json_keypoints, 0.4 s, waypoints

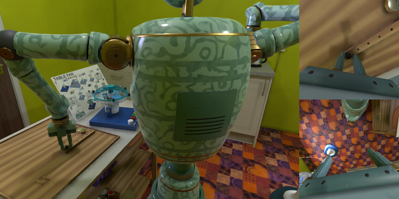R 235 -399 402, 0 0 -100, 57 82 1, 110. L 176 494 38, 0 -2 -100, 13 -99 2, 26. Base. Camera -606 246 573, 91 -17 -38, -18 -98 0
{"right": {"points": [234.0, -399.5, 521.7, 197.7, -452.6, 401.3, 271.4, -345.4, 402.0]}, "left": {"points": [176.2, 495.6, 157.9, 178.9, 471.0, 38.3, 172.9, 516.3, 37.6]}, "base": [0.0, 0.0, 0.000]}

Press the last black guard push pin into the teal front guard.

{"right": {"points": [234.1, -400.0, 521.5, 197.8, -453.1, 401.1, 271.5, -346.0, 401.9]}, "left": {"points": [176.4, 495.7, 156.9, 177.6, 484.2, 37.0, 174.8, 504.0, 36.8]}, "base": [0.0, 0.1, 0.000]}
